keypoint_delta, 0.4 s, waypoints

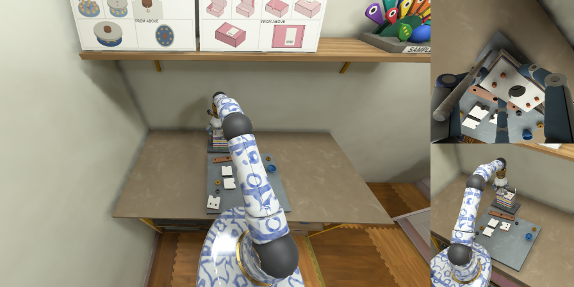R 13 642 645, -4 100 4, 99 3 16, 62, tips 0 -36 146, 36 18 146, -35 20 146. Base. Camera 776, 0 75 66, 100 0 0

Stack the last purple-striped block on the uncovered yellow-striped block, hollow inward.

R501511499514500504485499499t500501500i491499498m510498498 B500501500
